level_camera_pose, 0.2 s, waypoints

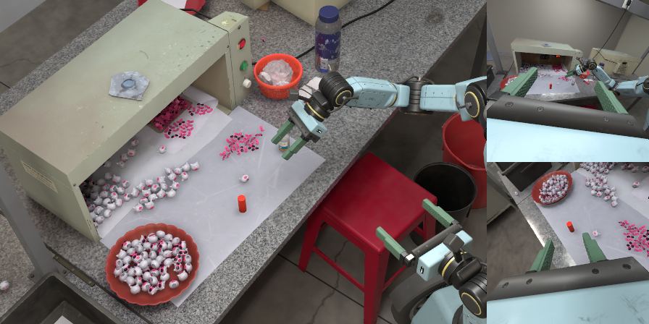R 8 1421 1196, -69 62 -37, -41 8 91, 55. L 242 1165 781, -55 7 83, 83 5 55, 110. Camera 1610, -5 78 63, 100 7 0
R502855549431562463459508591055 L560791445445507583583505555110

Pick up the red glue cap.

R493863544439572468458505591055
